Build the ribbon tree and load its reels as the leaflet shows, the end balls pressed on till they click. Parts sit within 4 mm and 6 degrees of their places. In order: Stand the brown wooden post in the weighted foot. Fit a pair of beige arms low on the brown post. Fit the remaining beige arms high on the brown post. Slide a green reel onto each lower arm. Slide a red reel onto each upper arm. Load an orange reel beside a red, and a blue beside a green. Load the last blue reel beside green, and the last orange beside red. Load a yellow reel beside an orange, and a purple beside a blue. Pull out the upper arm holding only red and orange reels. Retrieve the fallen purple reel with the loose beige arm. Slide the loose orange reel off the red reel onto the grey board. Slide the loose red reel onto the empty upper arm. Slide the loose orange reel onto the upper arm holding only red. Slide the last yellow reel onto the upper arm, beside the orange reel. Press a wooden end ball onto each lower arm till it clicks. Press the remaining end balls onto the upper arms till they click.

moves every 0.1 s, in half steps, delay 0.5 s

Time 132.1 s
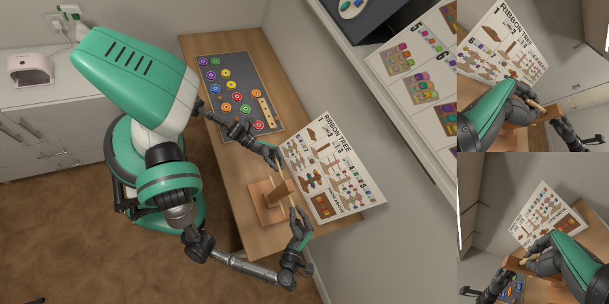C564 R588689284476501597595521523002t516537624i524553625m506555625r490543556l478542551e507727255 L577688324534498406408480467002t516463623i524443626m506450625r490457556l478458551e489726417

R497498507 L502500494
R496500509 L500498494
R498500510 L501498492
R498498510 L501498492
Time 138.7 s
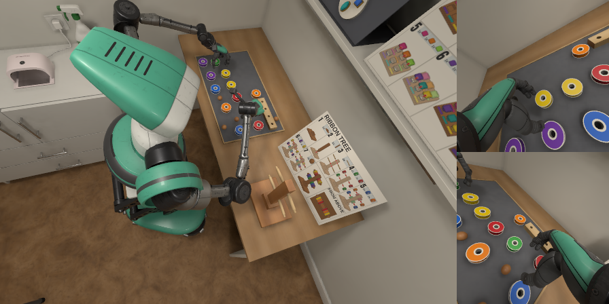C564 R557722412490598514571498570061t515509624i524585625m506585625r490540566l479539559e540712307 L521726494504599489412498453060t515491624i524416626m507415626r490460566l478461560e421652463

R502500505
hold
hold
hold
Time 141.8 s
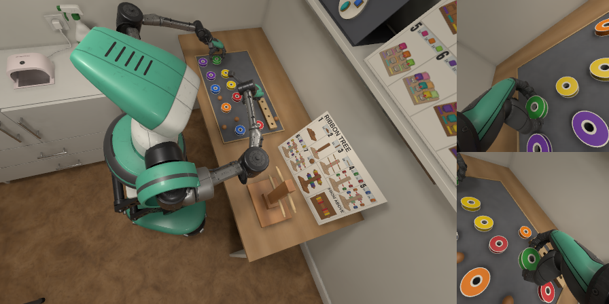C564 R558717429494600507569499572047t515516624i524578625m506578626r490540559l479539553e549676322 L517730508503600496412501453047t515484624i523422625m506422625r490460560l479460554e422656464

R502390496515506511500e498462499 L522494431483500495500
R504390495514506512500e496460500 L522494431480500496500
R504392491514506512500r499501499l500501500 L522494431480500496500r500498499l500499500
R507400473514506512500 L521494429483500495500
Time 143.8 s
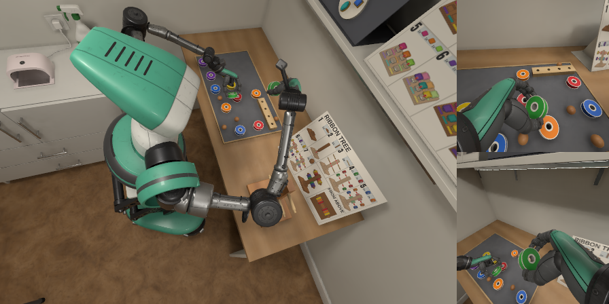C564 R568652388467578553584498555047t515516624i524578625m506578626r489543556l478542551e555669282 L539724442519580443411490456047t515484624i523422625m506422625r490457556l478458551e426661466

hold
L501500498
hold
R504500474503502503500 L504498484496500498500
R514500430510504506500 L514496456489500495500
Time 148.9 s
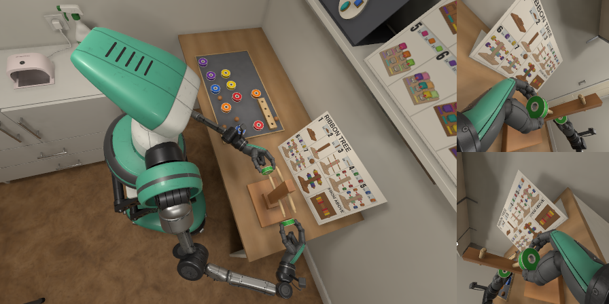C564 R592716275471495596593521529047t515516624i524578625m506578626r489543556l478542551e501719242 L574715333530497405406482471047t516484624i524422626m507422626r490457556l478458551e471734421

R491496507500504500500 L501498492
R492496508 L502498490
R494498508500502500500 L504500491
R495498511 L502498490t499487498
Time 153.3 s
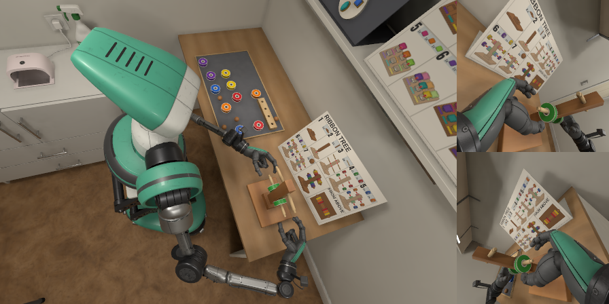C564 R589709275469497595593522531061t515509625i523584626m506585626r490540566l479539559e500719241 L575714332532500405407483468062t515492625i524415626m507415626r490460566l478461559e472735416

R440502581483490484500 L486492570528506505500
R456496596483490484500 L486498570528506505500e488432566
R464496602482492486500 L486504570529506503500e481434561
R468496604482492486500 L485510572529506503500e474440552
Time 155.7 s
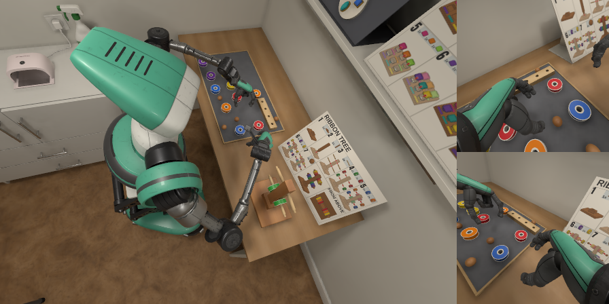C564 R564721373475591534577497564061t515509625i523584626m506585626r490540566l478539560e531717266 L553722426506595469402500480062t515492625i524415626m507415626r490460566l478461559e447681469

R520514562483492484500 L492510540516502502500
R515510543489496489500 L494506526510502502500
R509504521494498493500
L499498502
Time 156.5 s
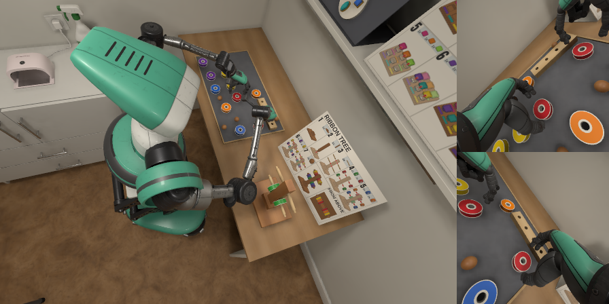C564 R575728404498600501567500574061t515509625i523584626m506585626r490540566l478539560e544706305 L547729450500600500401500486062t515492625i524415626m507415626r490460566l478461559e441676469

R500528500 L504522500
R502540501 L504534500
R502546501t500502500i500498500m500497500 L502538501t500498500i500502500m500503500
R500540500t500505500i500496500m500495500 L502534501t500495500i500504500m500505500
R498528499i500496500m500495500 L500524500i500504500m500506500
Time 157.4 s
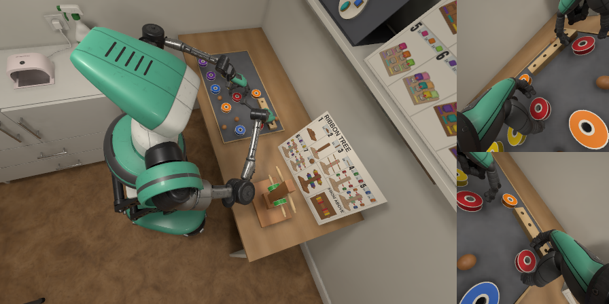C564 R575736404499600501567500574061t515509625i523584626m506584626r490540566l478539560e542709305 L548735450501600500401501486061t515491625i524415626m507416626r490460566l478461559e441678469

Rt500501500i500499500m500498499 Lt500497500i500502500m500502499
R500496500t500507499i500498499m500496498l501500499 L500498500t501491499i499503499m500505498r500500499l501500499
R500482500t501513499i500497499m500494499r500500497l501500497 L500484500t501485498i499504499m499507498r500500497l501500497
R498464495t501515498i500494499m500493499 L500470496498500499500t501485498i499505499
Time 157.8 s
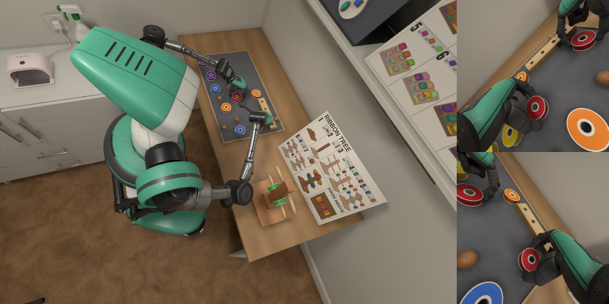C564 R575740404499600501567500574050t515513625i523578626m506578626r490540566l478539560e541710304 L548738450501600500401501486050t515487625i524421626m507422626r490460566l478461559e442679469

R492450466507502505500r500500497l501500497 L503458482492498499500i499507499m500508498r500500497l501500497
R486448436514506512500i499493499m500491498r500500497l501500498 L508452466486498498500r500500497
R478456413519508517500l500500498e495516409 L512458446479496498500l501499498
R474462400523510518500r500500497l500500498 L515466433474494496500r500500497l500500498e517502501
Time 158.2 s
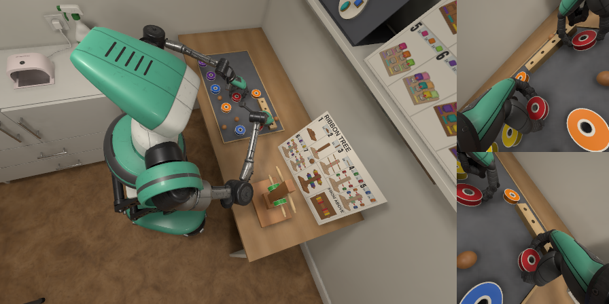C564 R575740404499600501567500574049t515513625i524576626m506576625r490540566l479539560e541710304 L548738450501600500401501486049t515487625i524424626m507424625r490460566l478461559e442679469

R472464395523510518500 L516472426469494496500
R472464395522510520500t500514498m500492498r500501497l500501498 L516470426467496495500r500499497l500500498
R472464395524510521500 L516472426467496495500
R472464395524510521500 L516474426468494498500
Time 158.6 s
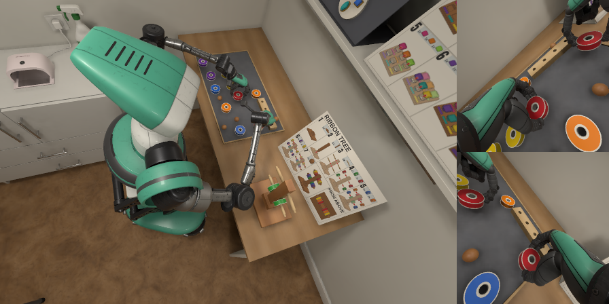C564 R573731398495600506569499573047t516515624i524576625m506576626r490540562l479539556e542710298 L549731446502600495401501485047t515486624i524423625m506424625r490460562l479461555e442678469

R472466395524510521500i499494499r500501498l500501498 L516472426468494498500r500499499l500499499
R472466395523508523500 L516472426469494496500
R471466397523508523500 L514474426469494496500
R471466397522510520500r500502499l500501500 L514474426469494496500t500486498r499499499l500499499
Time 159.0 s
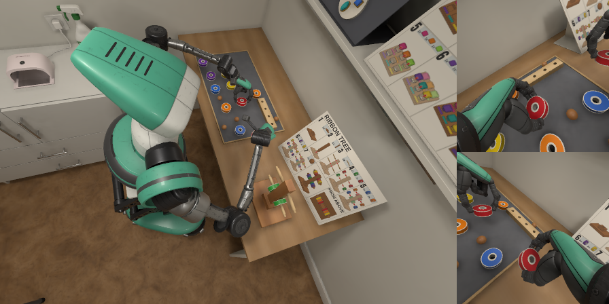C564 R568722377484596524574496567047t516514624i524575625m506576625r490540559l479540554e537714274 L552723430506596473402500481047t515486624i524423625m506424625r490460559l479460553e446679469

R474468400523508518500e399476425 L515474428469494496500
R476470406523508518500e396510463 L516474431472496495500
R485476401522508520500e396538494 L516476431471496497500e530522491
R495482392524510521500 L515476428469494496500
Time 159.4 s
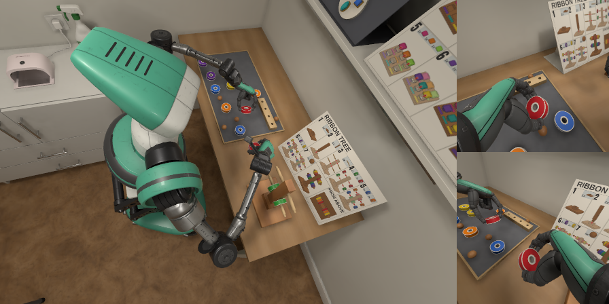C564 R561714355473586543580496560047t515514624i523575625m506576625r490541556l478541551e524712250 L556717413510587452403498477047t515486624i524423625m506424625r490459557l479459552e451683468

R508488386526510522500 L516474426469494496500
R517494386524508521500 L514474424469494496500
R525500389524508521500 L516474424467494495500
R530504391524510521500 L516476424467494495500
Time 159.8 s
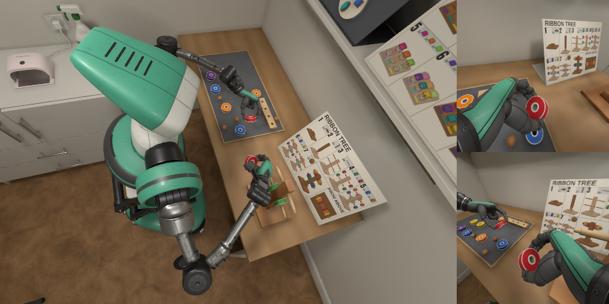C564 R556707334466573559585497553047t515514624i523575625m506576625r490543556l478542551e502709234 L560711397515574434404496474047t514486624i524424625m506424625r490458556l478458551e457689467

R533506390524510521500 L516476424469494496500
R533506390525508519500 L516474424469494496500
R539502397526510520500 L514476424469494496500e535554447
R548496405526512522500 L515476422469494496500e534556438
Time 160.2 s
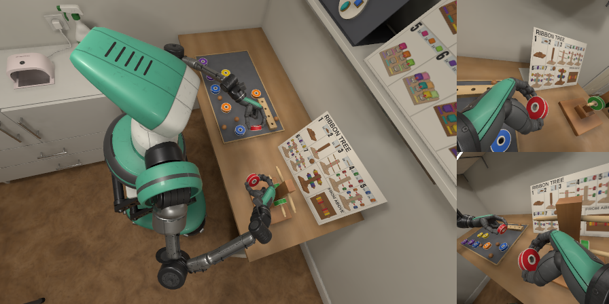C564 R557703311462556573589501546047t515514624i523575625m506576625r490543556l478542551e485718238 L563705380519556420404492471047t514486624i524424625m506424625r490458556l478458551e465696463

R560486428526512522500 L515476422469494496500e530560428
R572474452528510522500 L514474424469494496500e525560419
R578466480526510520500 L515476428469494496500e518556414
R578460500523512518500 L512478434471494497500e512550414
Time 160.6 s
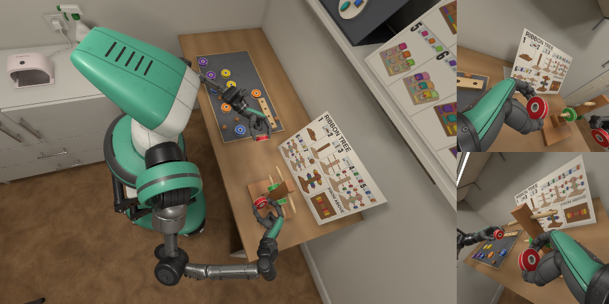C564 R564703288461536585592507540047t515514624i523575625m506576625r490543556l478542551e484720239 L568699363524535410405488470047t514486624i524424625m506424625r490458556l478458551e473707454

R563466509518510514500 L509484447479496498500e508536430
R544476510511506509500 L506488466486496498500e503524451
R523488507507504505500 L502494484e500512474
L500498494
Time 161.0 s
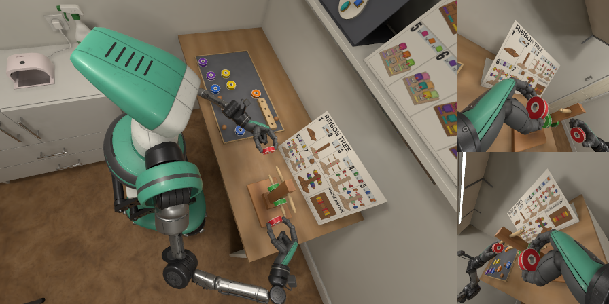C564 R577699273464512593593514534047t515514624i523575625m506576625r490543556l478542551e493716237 L571693346529513405406484469047t514486624i524424625m506424625r490458556l478458551e480719439

hold
hold
hold
hold
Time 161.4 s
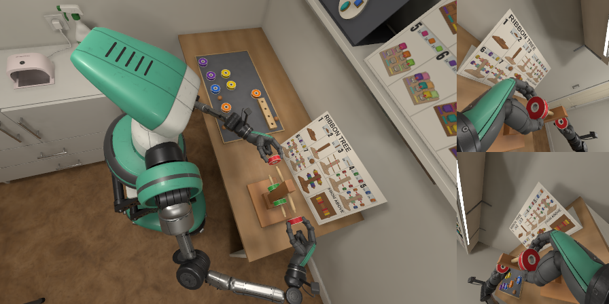C564 R591692274469496595593519531047t515514624i523575625m506576625r490543556l478542551e503713237 L574689334532496405407481469047t514486624i524424625m506424625r490458556l478458551e482727424

hold
R498496504 L499502497
R497494507497502501500 L500504494498500499500
R497494507496504500500 L501504492
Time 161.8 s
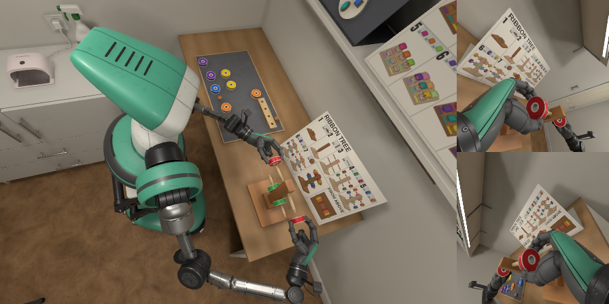C564 R592691274470495595593520530047t515514624i523575625m506576625r490543556l478542551e503713237 L574689333532496405407481469047t514486624i524424625m506424625r490458556l478458551e482728423

R497494507496504498500 L501504492
R496496509 L502502490
R496498509 L504500491
R496498509 L504498491
R498498510 L504498491
R498498510 L502498490
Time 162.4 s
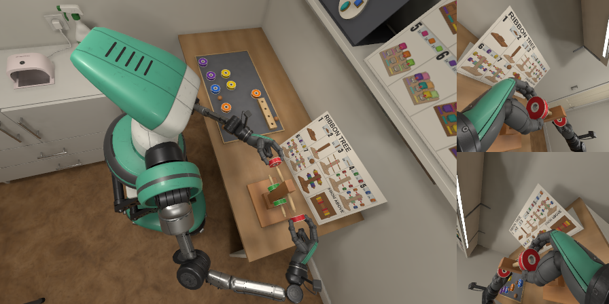C564 R591690275472496596594521529047t515514624i523575625m506576625r490543556l478542551e502713237 L574689332532495405407481469047t514486624i524424625m506424625r490458556l478458551e482728421

R496498509 L502498490
R496500509 L502500490
R496498509 L502500490
R497498512 L503498493
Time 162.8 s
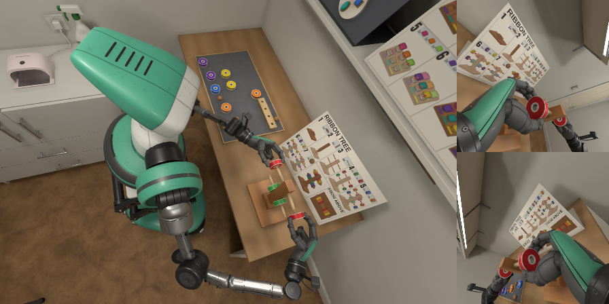C564 R591690277472497596594520528047t515514624i523575625m506576625r490543556l478542551e501714237 L575690330532495405407481469047t514486624i524424625m506424625r490458556l478458551e483729419

R498498510 L503498493
R496500509 L500498494
R496498509
R498498506
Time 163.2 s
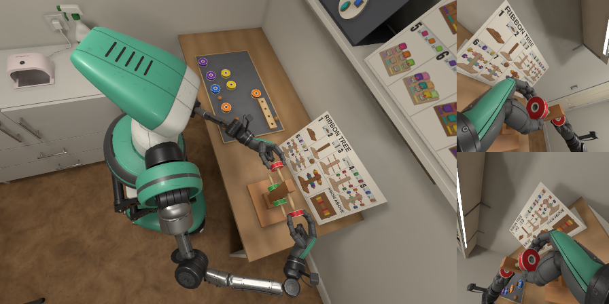C564 R590690279472497596594520528047t515514624i523575625m506576625r490543556l478542551e501714238 L576689328532495405407481469047t514486624i524424625m506424625r490458556l478458551e484729417

hold
hold
L500500500
hold
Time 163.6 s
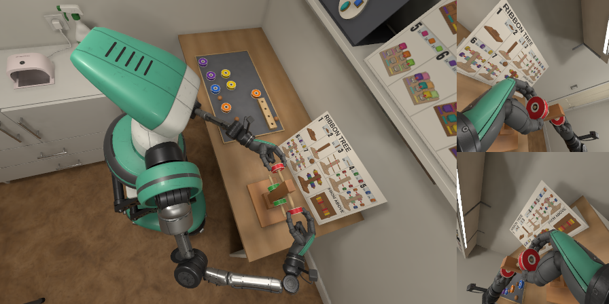C564 R589690282472497596594520528047t515514624i523575625m506576625r490543556l478542551e500715238 L576689326532495405407481469047t514486624i524424625m506424625r490458556l478458551e484729416

R498498504498500499500 L501500498
R495498517 L504500484
R492500529 L510498472
R490500539500498500500 L514498462500502500500
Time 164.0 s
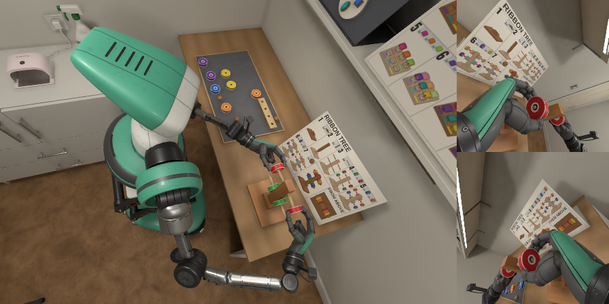C564 R589690282472497596594520528047t515514624i523575625m506576625r490543556l478542551e500715238 L576689326532495405407481469047t514486624i524424625m506424625r490458556l478458551e484729416

R491498542500496500500t502514498m499491497e496502500 L513498458e522492472
R491498537 L513498464t502486498r500499500e520492474
R492500529498498499500t501510499i500496500m500494499 L510498472501500498500t501490499i500505499m500505499
R495500517499498502500t499503500i500499500m501499500 L504498484t500497500i500501500m500502500r500500499
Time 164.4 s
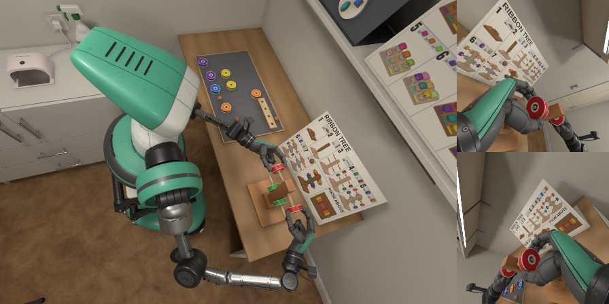C564 R589690284472498596594520528047t515514624i523575625m506576625r490543556l478542551e500715238 L577689325532495405407481469047t514486624i524424625m506424625r490458556l478458551e485729414

Rt499500500i500501500m501501500 L502498496501500498500t500501500i500499500m500499500r500501500
R499498502499500502500t499499500i500501500m500502500 Lt500501500i500498500m500499500
R500498500t500498500i500502500m500502500 Lt500501500i500498500m500498500
Rt500498500i500503500m500502500 Lt500502500i500497500m500497500
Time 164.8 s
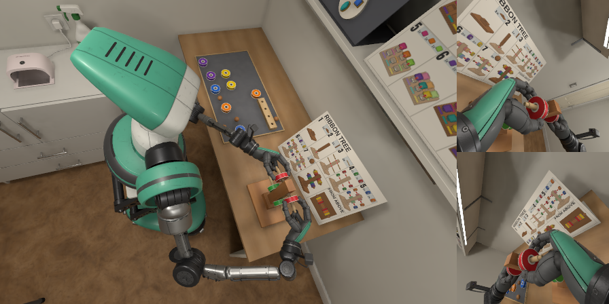C564 R587690292471498596593520529046t516514624i523575625m506575625r490543556l478542551e499716239 L580689317531495405406481470047t514486624i524424625m506424625r490458556l478458551e489728408

Rt500495500i500507500m500507500r500499502l500499501 Lt500505500i500494500m500493500r500500502l500501501
Rt500496500r500498504l501498503 Lt500504500r500500504l501503503
Rt500498500i500504500r500497505l501498506 Lt501502500r500503504l501502505
R500500496i500502500r500499506l500499504 L498500504r500501506
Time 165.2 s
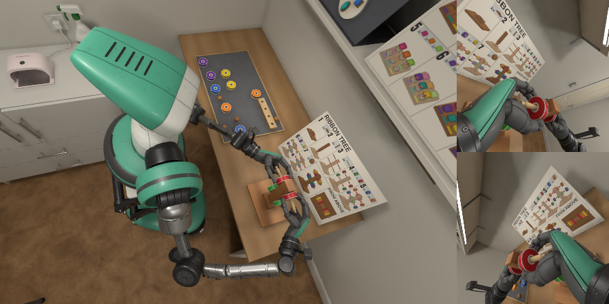C564 R586690294470498595593521530050t516512624i524577625m506577625r490543556l478542551e499716239 L581689315531495405406482470051t514488624i524422625m506423625r490458556l478458551e490728406

R504500480t500501500l500500502 L493500517l500500502
R510502461r500500504l500500502 L488502534t500499500r500499503l500499503
R517502438 L481502555r500500502
R514504424 L477504571r500500502l500500502
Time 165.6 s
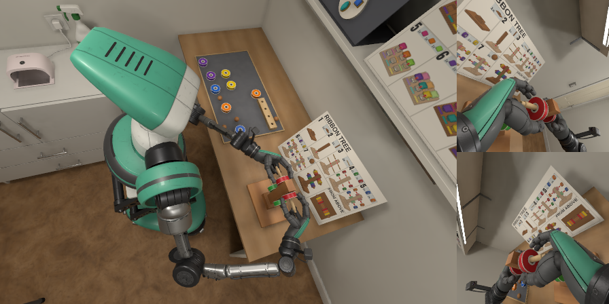C564 R586690294470498595593522530060t515508624i524583625m506583625r490542558l478541552e499716238 L580689315531495405406482470060t514492624i524417625m506417625r490458558l478460552e490728406

R488502426496500498500r500500501l501500501 L480508580504502500500l500500501e475486585
R453502435495500496500 L484510584511504500500r500500501l500500501e483470599
R419502455493498495500 L492516588521506502500l501500501e489450606
R401502478489496495500l500499501 L499522591531506504500e490432606
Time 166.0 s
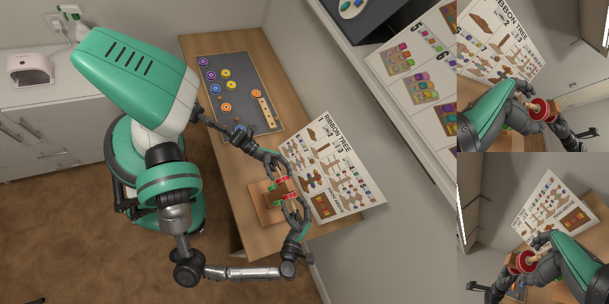C564 R587690290470498595593522530061t515508624i524585625m506585625r490541564l478540557e499715238 L579689319531495405406482470061t515492624i524416625m506415625r490459564l478461556e488728409

R405508515480494490500 L502522594535506504500e490420602
R420516551474492485500 L502524594535506504500e484420591
R446522582470492483500 L503526592534506506500e479422576
R471524601468492484500 L504524590534506506500e478426564
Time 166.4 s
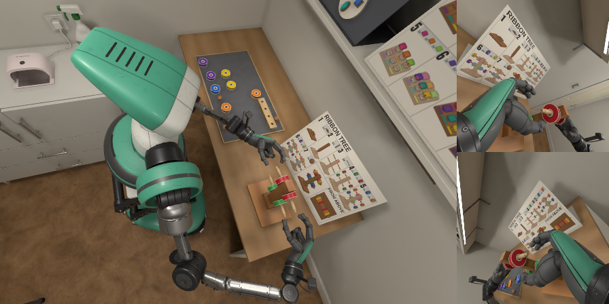C564 R585691274470500596593521529061t515509624i524585625m506585625r490540566l479540559e498714236 L575691335530499405406483470061t515491624i524416625m506415625r490460566l478460559e483726426

R486526607468492484500 L505524591535506504500
R490526608468492482500 L505526591535508504500
R489524610468492482500 L504524588533508505500
R489526610468494482500 L503524588533506505500
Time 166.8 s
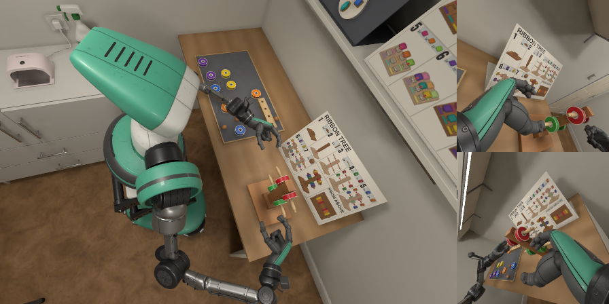C564 R565693276468515594594518529061t515509624i524585625m506585625r490540566l479539560e483718238 L574697355526523406405487470061t515491624i524416625m506415625r490460566l479460559e479711448

R489526610468494482500 L502524590535506504500
R490524613468494482500e558450466 L503524588535506504500
R489524615469494481500e583430463 L503526588535506504500
R489524610471494481500e604416469 L504524584533506505500
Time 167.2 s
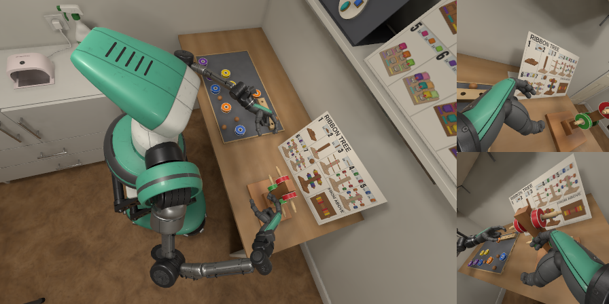C564 R561700298466541585594513531061t515509624i524585625m506585625r490540566l479539560e481718238 L575703375521547414404492472061t515491624i524416625m506415625r490460566l479460559e474697459

R489522589476496486500e600426488 L503522571526504504500
R493518569481498488500e585462514 L503516555523504503500
R494516562483500489500e574510540 L501514550521504502500
R493518573479498487500e581552577 L502516557525504502500
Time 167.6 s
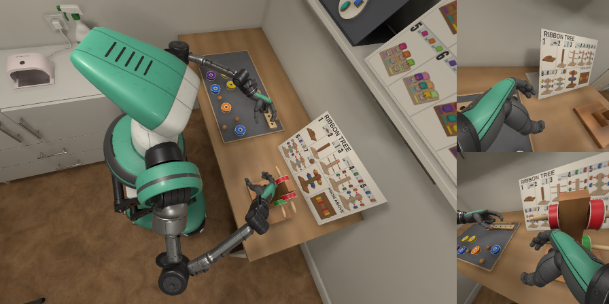C564 R558706321468564570594509534061t515509624i524585625m506585625r490540566l479539560e490711232 L575709395516567428403495474061t515491624i524416625m506415625r490460566l479460559e469689464

R492522592476496486500e591572614 L502520572529504503500
R490526606472494484500 L503526581531506504500
R488526612468494482500 L503528586533506505500
R485526613468494482500 L503526586535506504500
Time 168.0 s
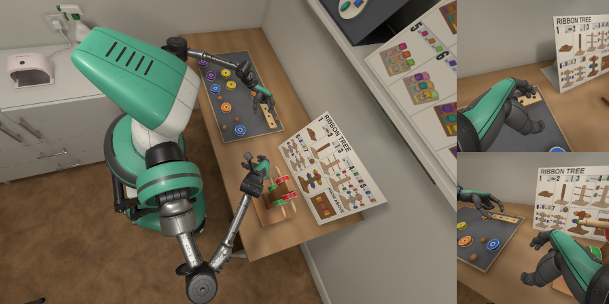C564 R556712340474579555593505537061t515509624i524585625m506585625r490540566l479539560e511697230 L575715412511581443403497477061t515491624i524416625m506415625r490460566l479460559e468686465

R484528612468494482500 L501526585535506504500
R485528609468494482500 L500526582533506503500e499490502
R487526603470494483500 L502526579532504502500
R491522585476494486500 L503520566527504503500
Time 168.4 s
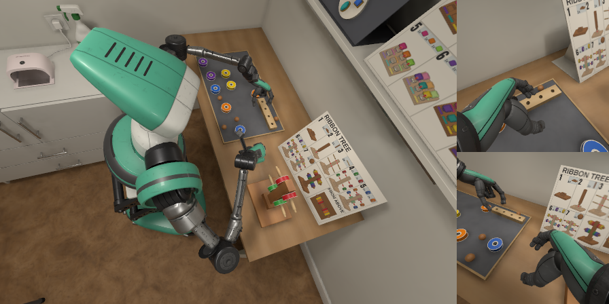C564 R555717355480589542592503539061t515509624i524585625m506585625r490540566l479539560e529710253 L575719425508590458402499480061t515491624i524416625m506415625r490460566l479460559e467685466

R492518560484496491500 L500514546519504501500
R497510533492498494500 L501506524511502500500
L501502509
R500500500 L500500500
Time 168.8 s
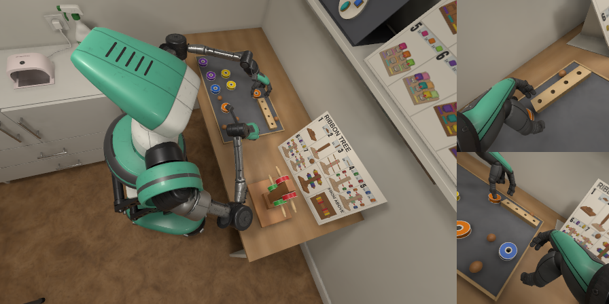C564 R552724382492599515590501543061t515509624i524585625m506585625r490540566l479539560e541712286 L576726447502599484401500485061t515491624i524416625m506415625r490460566l479460559e467683466

hold
hold
hold
R498514499 L497508501502498501500
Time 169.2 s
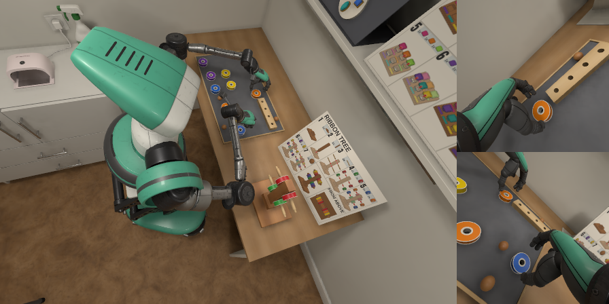C564 R551728395500600501589500546061t515509624i524585625m506585625r490540566l479539560e542709304 L576730458501600499401500487061t515491624i524416625m506415625r490460566l479460559e467683466

R496528498501498503500 L497520501
R497540497 L498530499503498499500
R499544497t500503500i500497500m500497500e495510487 L500534500t500497500i500503500m500503500
R498540499t500505500i500495500m500495500 L500528500t500495500i500505500m500505500
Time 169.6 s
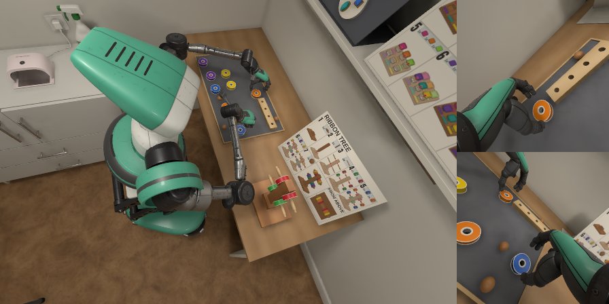C564 R551728395500600501589499546061t515509624i524585625m506585625r490540566l479539560e542709304 L576730458501600499401500487061t515491624i524416625m506415625r490460566l479460559e467683466

R500530500i500495500m500495500 L500520500t500495500i500505500m500505500
R498516499t500504500i500495500m500495500 L498510499t500495500i500505500m500505500
R498504499t499504500i500495500m500495500 Lt500496500i500505500m500505500
Rt499504500i500495500m500495500 Lt500501500i499500500m500501500
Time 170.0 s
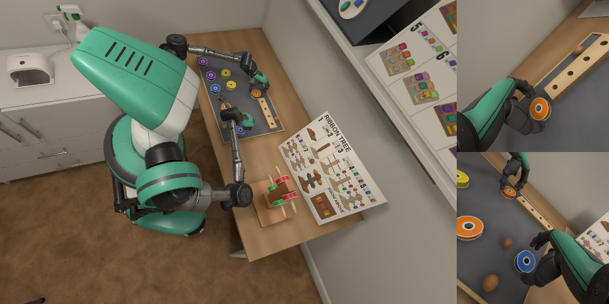C564 R550735395499600501588500547061t515509624i524585625m506585625r490540566l479539560e541711302 L576735459501600501401501485061t515491624i524416625m506415625r490460566l479460559e467684466

Rt499500500i500499500m500499500 L500500500t500495500i499501500m500501500r500500499
Rt501506499i500498499m500498499r500500499l500500499 Lt501489499i499504500m500503499r500500497l500500498
R500496500t501511498i499496499m500496498r500500497l501500498 L500498500t501486498i500506499m500505498
R500480500t501514498i499495499m500494498l501501497 L500492500m500506498r500500497l501500497
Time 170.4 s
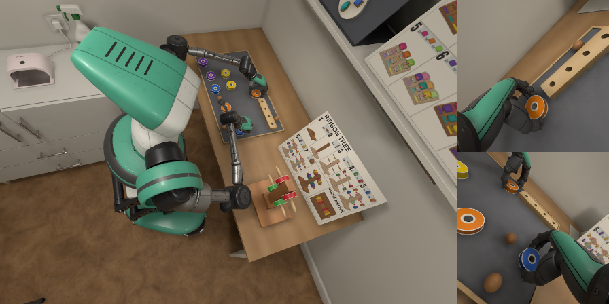C564 R550740395499600502588500547050t516514624i524578625m506579625r490540566l479539560e540713300 L576739459501600501401501485050t515486624i524421625m506421625r490460566l479460559e467686465

R500460500i499494500r500500497 L500482500t500487498i500508499m500508499r500500497
R501434498505500504500t501513499i500493500m500492499r500500497l501500497 L501472498r500500497l501500498
R502412496512502507500r500500497l500500498 L500464496498500499500r500500497l500500498
R502400494520504510500r500500497l500500498e514478502 L499464482492498499500r500500497l500500498
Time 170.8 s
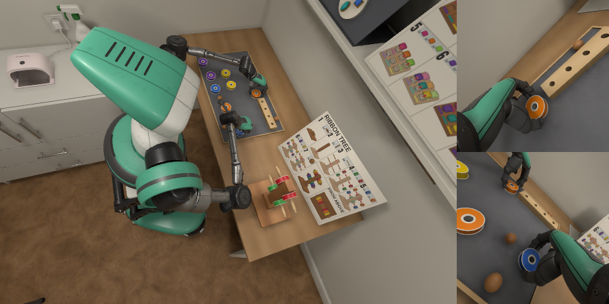C564 R550740395499600501588500547048t515514624i524577625m506578625r490540565l478539559e540713300 L576739459501600501401501485048t515485624i523422626m506422625r490460564l479460558e467686465

R502394494522506514500i499494499r500500497l500500498e518474499 L497468466486496498500
R502392494524506514500e526460496 L500472454483496499500r500499497l500499498
R502392494524504514500m500493498r500501498l500501498e523460497 L499474450481496499500
R504392495524504514500e518466503 L498476447479496498500
